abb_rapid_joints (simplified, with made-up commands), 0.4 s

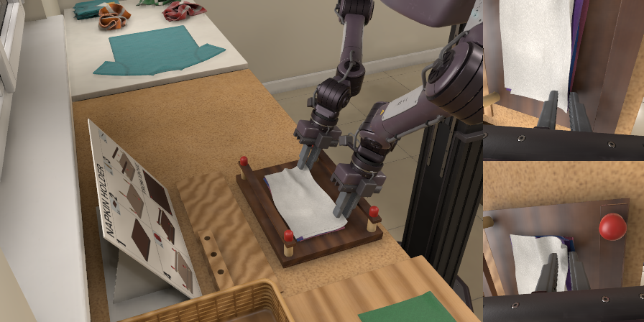R joints -7 25 -59 101 27 -64 126, 316 -63 60, 34 -1 -94, -94 -2 -34, 15. L joints 60 37 -129 107 -20 -53 48, 310 139 58, 35 -1 -94, -94 -2 -34, 15. Torso joints 917. Base. Camera 746 878 814, -21 -79 -58, -95 30 -5
T_ROB_R: MoveAbsJ [-7.1,25.1,-59.0,100.9,26.8,-64.3,126.3], v10, fine, tool0;
T_ROB_R: g_MoveTo 14.9;
T_ROB_L: MoveAbsJ [59.9,37.5,-128.6,107.0,-19.5,-53.4,47.8], v10, fine, tool0;
T_ROB_L: g_MoveTo 14.8;
Set_torso [916.7];
Set_base [0.0,0.0,0.0];

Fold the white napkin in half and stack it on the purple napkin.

T_ROB_R: MoveAbsJ [-7.0,26.3,-60.9,102.6,29.1,-65.0,125.9], v30, fine, tool0;
T_ROB_L: MoveAbsJ [60.0,38.2,-128.9,108.8,-19.4,-54.7,47.8], v30, fine, tool0;
Set_base [0.1,-0.2,0.0];
